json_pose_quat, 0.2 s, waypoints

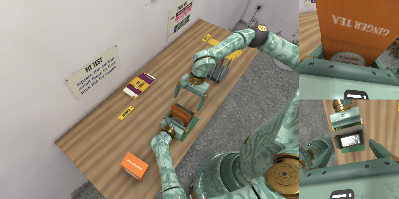R 465 90 187, -4 30 -95, 100 6 -2, 110. L 464 99 68, 7 -98 -18, -100 -7 1, 103. Base. Camera 320 523 847, 36 -42 -83, -76 -65 0
{"right": {"position": [0.465, 0.090, 0.187], "rotation": [0.118, -0.679, -0.718, -0.097], "gripper": 0.110}, "left": {"position": [0.464, 0.099, 0.068], "rotation": [0.440, 0.562, -0.522, 0.467], "gripper": 0.103}, "base": [0.000, 0.000, 0.000]}

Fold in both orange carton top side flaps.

{"right": {"position": [0.464, 0.090, 0.187]}, "left": {"position": [0.464, 0.099, 0.063], "rotation": [0.439, 0.563, -0.523, 0.465], "gripper": 0.099}, "base": [0.000, -0.001, 0.000]}
